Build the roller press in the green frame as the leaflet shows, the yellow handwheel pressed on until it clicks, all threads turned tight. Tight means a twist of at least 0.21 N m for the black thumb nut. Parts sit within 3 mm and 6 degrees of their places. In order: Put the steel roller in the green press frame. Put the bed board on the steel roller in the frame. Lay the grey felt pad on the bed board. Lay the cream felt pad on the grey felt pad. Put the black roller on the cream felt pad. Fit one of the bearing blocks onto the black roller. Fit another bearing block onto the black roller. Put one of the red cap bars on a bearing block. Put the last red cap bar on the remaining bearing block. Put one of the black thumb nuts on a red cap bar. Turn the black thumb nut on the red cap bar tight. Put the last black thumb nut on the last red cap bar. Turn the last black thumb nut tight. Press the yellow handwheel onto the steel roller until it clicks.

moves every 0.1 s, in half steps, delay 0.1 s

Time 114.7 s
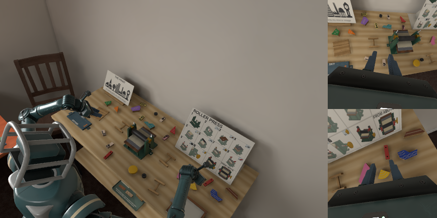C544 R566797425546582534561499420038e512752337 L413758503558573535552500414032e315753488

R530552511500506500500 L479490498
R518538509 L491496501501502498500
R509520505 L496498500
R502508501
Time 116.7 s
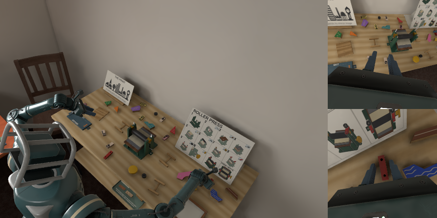C544 R582820432547582533558500418038e509762357 L407755503562571534548500412032e306750483

R501500498
hold
hold
hold
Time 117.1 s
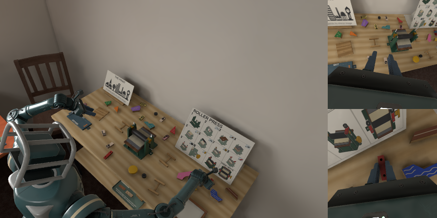C544 R582820432547582533558500418017e509762357 L407755503562571534548500412032e306750483

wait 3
R500498500
R500490500
R499478502
R492464505
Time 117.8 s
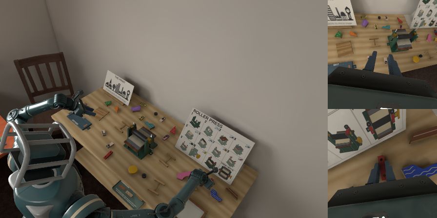C544 R582819432547582533558500418017e509762356 L407755503562571534548500412032e306750483

R481454510500498500500
R459454523500496500500
R439456537500496500500
R423460545500496500500
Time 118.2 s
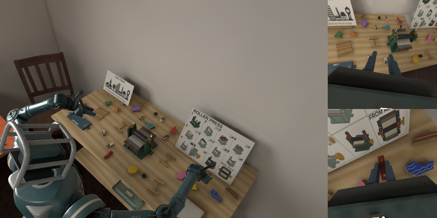C544 R575809436546582534559500420017e510758354 L407755503562571534548500412032e306750483

R415460549500494500500
R410462551500492500500e502478511
R410462551499492502500
R410462551499494502500
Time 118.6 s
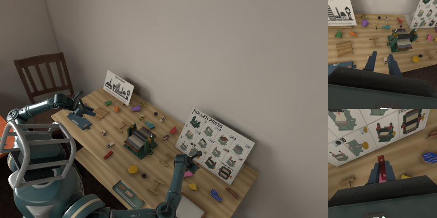C544 R556801447545582536563499422017e511754354 L407755503562571534548500412032e306750483

R412464552499494502500
R411462554500492500500
R409460553500492500500
R410462551500494500500
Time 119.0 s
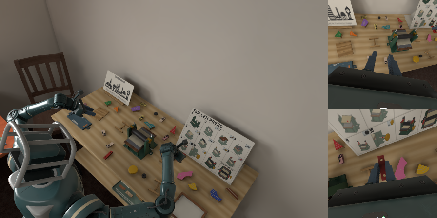C544 R536792458543582538567500426017e510751361 L407755503562571534548500412032e306751483

R412462552500494500500
R412462552500494500500
R412462550500492500500
R412462550499492502500
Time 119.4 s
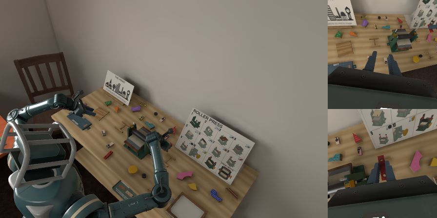C544 R517783470541582540570500429017e506748372 L407755503562571534548500412032e306751483

R414462551499494502500
R414464551500494500500
R420470546501494498500
R438488534500496500500e470484540
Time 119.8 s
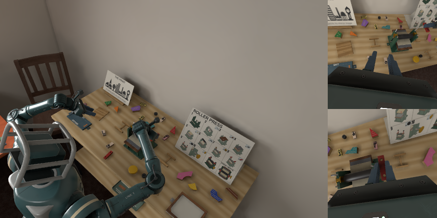C544 R497775481539582542574499433017e500743386 L407755503562571534548500412032e306751483

R462510520 Le500502500
R484520509502498501500
R495518502502498501500
R500514500
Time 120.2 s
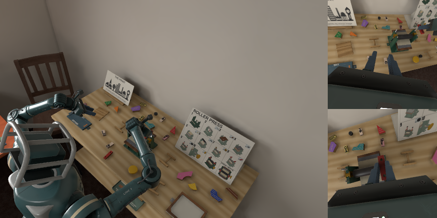C544 R490777485538582543575500434017e495741392 L407755503562571534548500412032e306751483

R501504503
R500502500
hold
hold
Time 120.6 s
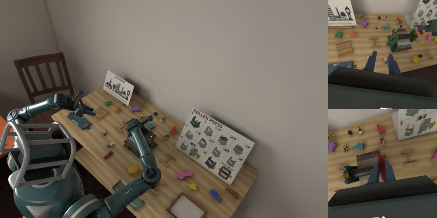C544 R490778485538582543575500434017e495742391 L407755503562571534548500412032e306751483

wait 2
R502502501
R504506500
R504508500499500497500
R503508499
R501510498
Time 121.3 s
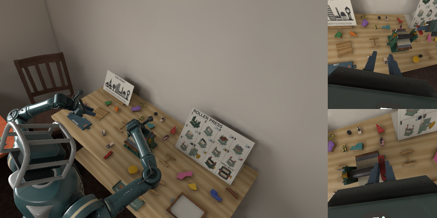C544 R491780485538582543575499434017e495743391 L407755503562571534548500412032e306751483

R501512498
R500512500
R500510500500498500500
R500510500
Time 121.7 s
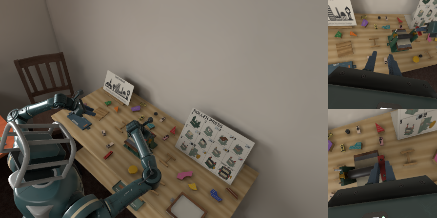C544 R491782485538582543575499434017e496744391 L407755503562571534548500412032e306751483

R500510500
R500510500
R500510500
R500512500
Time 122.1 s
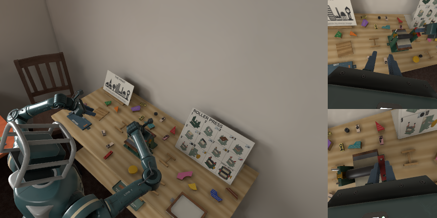C544 R491784485538582543576499435017e496745391 L407755503562571534548500412032e306751483

R500510500
R500510500
R500510500
R500510500
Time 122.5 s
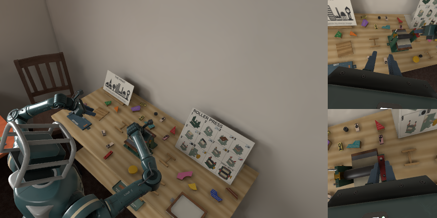C544 R491786485538582543576499435017e496746391 L407755503562571534548500412032e306751483

R500512500
R500514500
R500500500500500500500
hold
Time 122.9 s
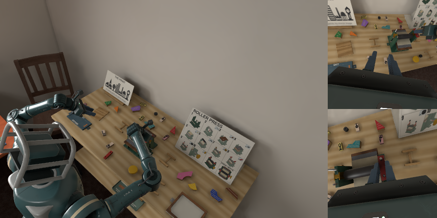C544 R491787485538582543576499435017e496747391 L407755502562571534548500412032e306751483

hold
hold
hold
R500500500500500500513
hold
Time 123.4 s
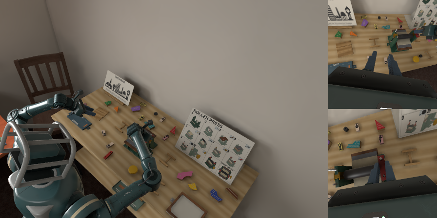C544 R491787485538582543576499435017e496747391 L407755503562571534548500412032e306751483

hold
hold
hold
hold
R498492499 L502508494499498502500
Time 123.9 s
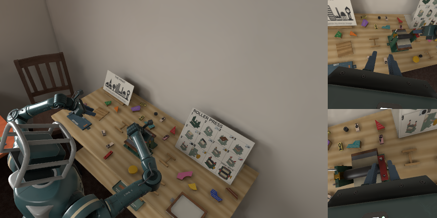C544 R491787485538582543576499435030e496747391 L407755503562571534548500412032e306751483

R497480497 L507518488497494503500
R493460491 L512534475494490504500
R492446482 L516552463493484508500
R497442464501496498500 L523568451491480512500
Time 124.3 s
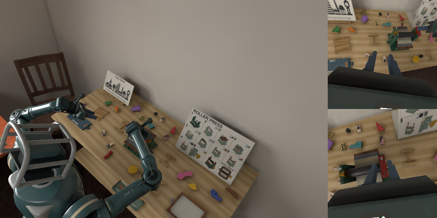C544 R490780483538582543576499435030e496744390 L409761499558573535553499415032e308752484

R506450446503494499500 L527580442488476515503
R519462428504490500500 L528584438488474515500
R527472412505486498500 L529584436488474515504
R530476404505486498500 L529584436486474514500
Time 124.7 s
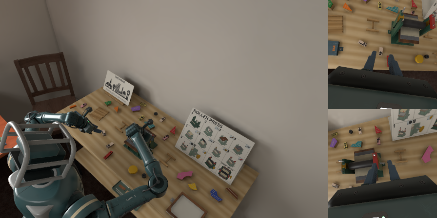C544 R492770470536580548580500440030e503740380 L415778486544582538568498426039e323760490

R531478403505486498500 L528584438486474514500e590536507
R533478403505484498500 L527584442488476515500e579514507
R533476403505484498500 L523578451489480511500e562496505
R531478403505486498500 L517572472493486508500e534506500
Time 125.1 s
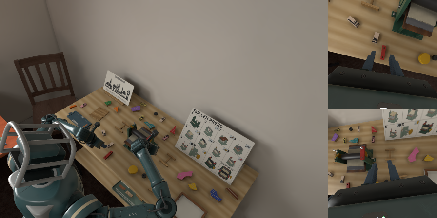C544 R499765448532577556586500449030e511741355 L421797472528589536580499440039e343768492

R531478403505486498500 L512564492
R530476404505486498500 L506544500497498501500
R531478409505486498500 L503524503
R526482420505488498500 L501512503
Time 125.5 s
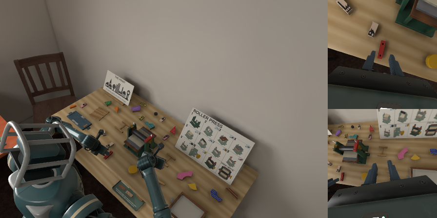C544 R506759427528573562591500459030e511742327 L423809470524591535583500444039e348771491

R520484437503490497500 L501506503
R513490460501494498500
R509494478500496500500
R506498490
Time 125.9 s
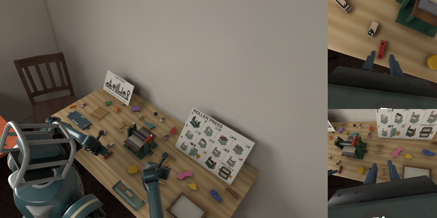C544 R510757414525571566594500465030e504742309 L423810471524591535583500444039e347771491

R502500494
R501500498
hold
hold
L501508503
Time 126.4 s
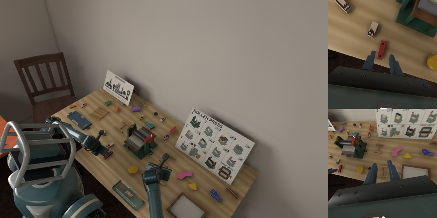C544 R510756413524571566594500466030e503742307 L423810471524591535583500444039e347771491

L503518508
L506528513500502500500
L508536514
L508538514
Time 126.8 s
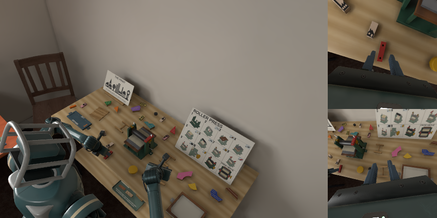C544 R510756413524571566594500466030e503742307 L424813472524591535583500444039e346773490

L508534512
L506526511
L505518508
L503510503
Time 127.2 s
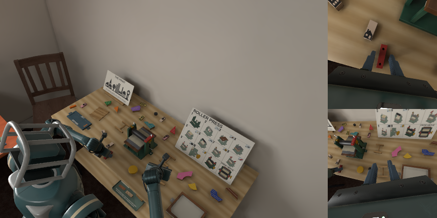C544 R510756413524571566594500466030e503742307 L426821475524591535582500443039e345775489

hold
hold
L500504500500502500461
hold
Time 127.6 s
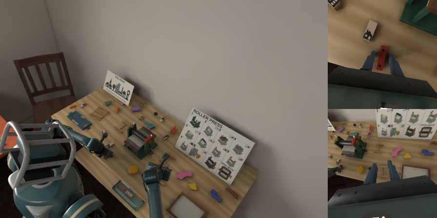C544 R510756413524571566594500466030e503742307 L426822475524591535582500443038e345775489

hold
hold
L502504501
hold
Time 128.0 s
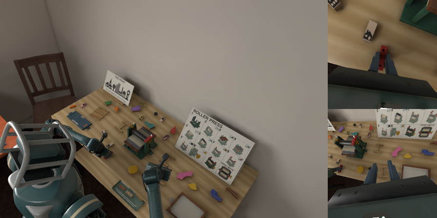C544 R510756413524571566594500466030e503742307 L426822475524591535582500443017e345775489

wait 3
L500494500
L500482500
L498460499
L495444496
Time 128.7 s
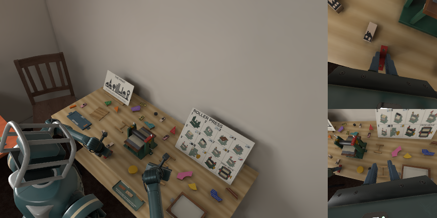C544 R510756413524571566594500466030e503742307 L426819475524591535582500443017e345775489

L488430498500502500500
L487420501500504500500e494458515
L506418517500506500500
L533418536500506500500
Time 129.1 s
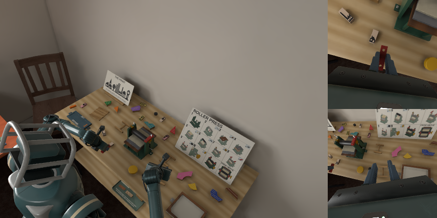C544 R510756413524571566594500466030e503742307 L424803476525590534581500441017e345768492

L552426550500506500500
L561436553500506500500
L568442558501504498500
L571448561501504498500
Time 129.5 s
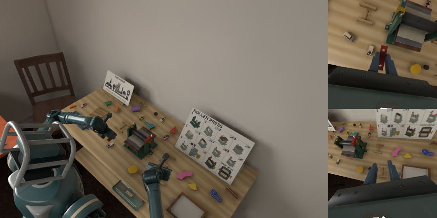C544 R510756413524571566594500466030e503742307 L436787487526591533578500437017e353760494

L573454562
L573458562501502498500
L573464562501504498500
L568472558
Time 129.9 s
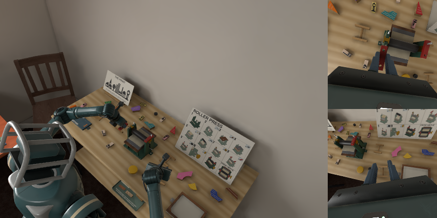C544 R510756413524571566594500466030e503742307 L452777500527591532577500436017e365753493

L549494545
L532514527503500499500
L516520515
L504518506
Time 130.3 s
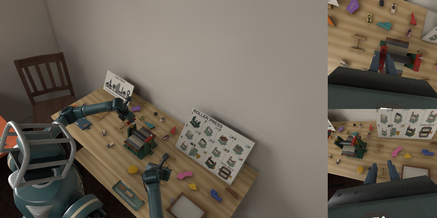C544 R510756413524571566594500466030e503742307 L462777509528591532576500435017e375750491

L500514500
L500508500
hold
hold
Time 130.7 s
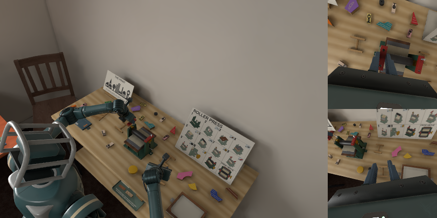C544 R510756413524571566594500466030e503742307 L462779509528590532576500435017e375751491

hold
L500502500
L500504500
L498508499502500501500
L497510501
L499510502
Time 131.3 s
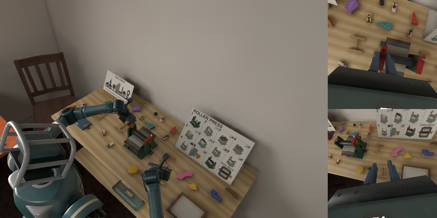C544 R510756413524571566594500466030e503742307 L462780509528590533576500435017e374752491

L499510502502502501500
L500510500
L500510500500500500500
L500510500
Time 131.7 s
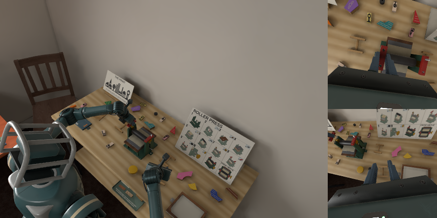C544 R510756413524571566594500466030e503742307 L462782509528590533575501434017e374753491

L500512500
L500510500
L500510500
L500510500
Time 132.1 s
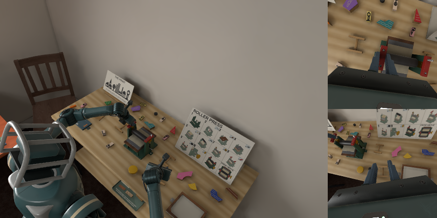C544 R510756413524571566594500466030e503742307 L462785509528590533575501434017e374754491

L500510500
L500510500
L500510500
L500512500
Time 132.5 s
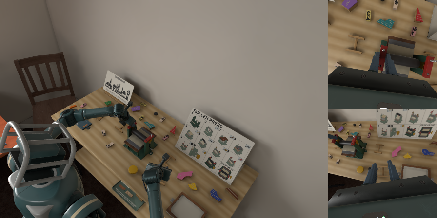C544 R510756413524571566594500466030e503742307 L462787509527590533575501434017e373755490

L500512500
L500510500
L500514500
L500516500
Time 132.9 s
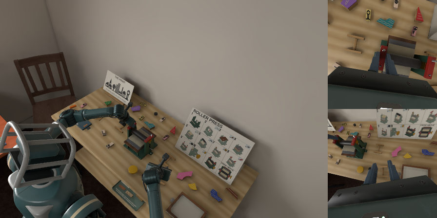C544 R510756413524571566594500466030e503742307 L462788509528590533575501434017e373756490

L500500500
hold
hold
hold
hold
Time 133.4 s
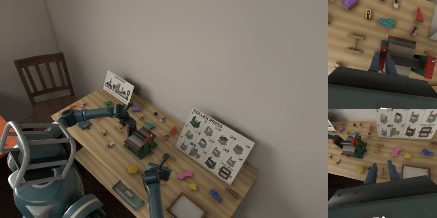C544 R510756413524571566594500466030e503742307 L462788509528590533575501434017e373756490

L500500500500500500512
hold
hold
hold
L500498500
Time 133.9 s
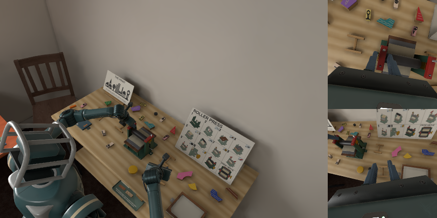C544 R510756413524571566594500466030e503742307 L462788509528590533575501434029e373756490

L500490500
L497478497
L495464492
L493454491
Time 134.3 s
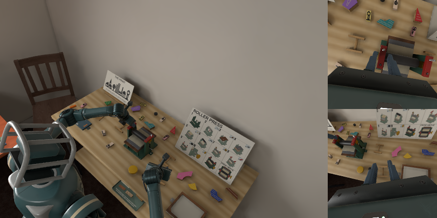C544 R510756413524571566594500466030e503742307 L461785509528590533575501434029e373755491

L493452491
L494460493
L497472497
L499484497
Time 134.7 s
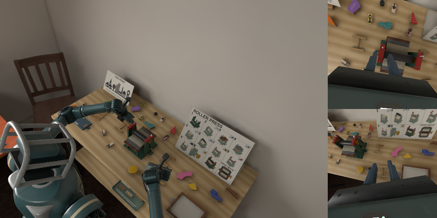C544 R510756413524571566594500466030e503742307 L460775507528590533576501434029e373750491

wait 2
L500500500
hold
B501500497
B505501486
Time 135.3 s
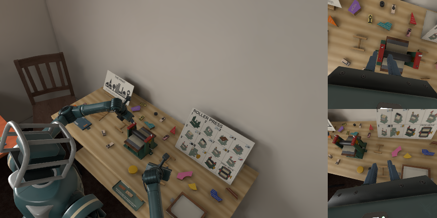C544 R510756413524571566594500466030e503742307 L460774507528590533576501434029e374749491

B510503470
B516504455
B520504443
B523504436
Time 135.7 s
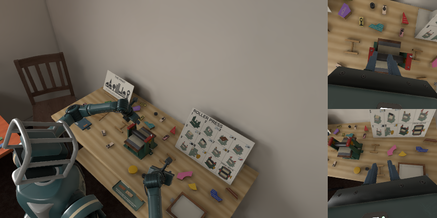C544 R515756406530571563591500458030e499742301 L473774504530590531570501428029e386749495

B524504433
B523505435
B521504440
B517503450
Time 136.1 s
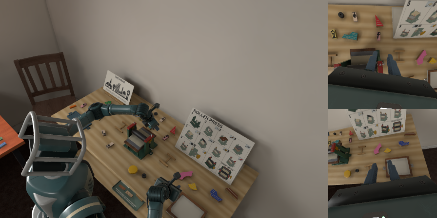C544 R525756388542571556580500440030e489742288 L503774492536590524554501416029e416749501

B512503464
B506502480
hold
hold
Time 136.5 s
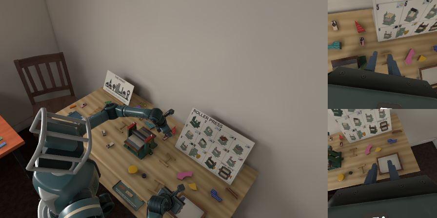C544 R529756376548571551573500431030e481742281 L520774482538590520544501410029e434749501

hold
hold
hold
L495504492499502502500
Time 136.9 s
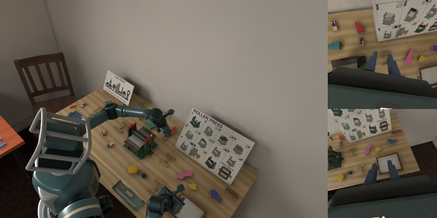C544 R529756376548571551573500432030e481742281 L519774482538590520544501410029e434749501

L486510482498504506500
L472520466496506509500
L461530451495508513500
L450540436495512519500
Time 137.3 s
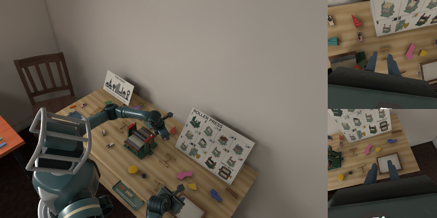C544 R529756376548571551573500432030e481742281 L515777476535592517540501409029e434750501

L441546424493514523507
L436548420491516522500e505516493
L435548419491516522518e503500497
L435546419491516522500e506492496
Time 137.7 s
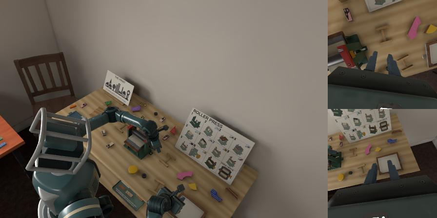C544 R529756376548571551573500432030e481742281 L502787460520598509530502405029e434755500

L436546420491514524519e511504489
L441550426491514522500
L448552435493512519500
L466554459495508513500
